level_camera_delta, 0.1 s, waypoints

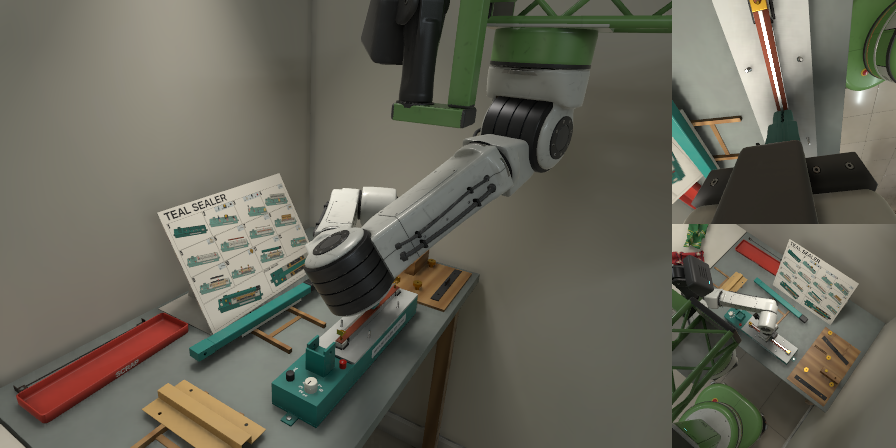R 98 521 844, 0 100 0, 84 0 -54, 2. Base. Camera 617, 1 37 93, 100 -3 0

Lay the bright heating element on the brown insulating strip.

R498508500500500500498 B500500500
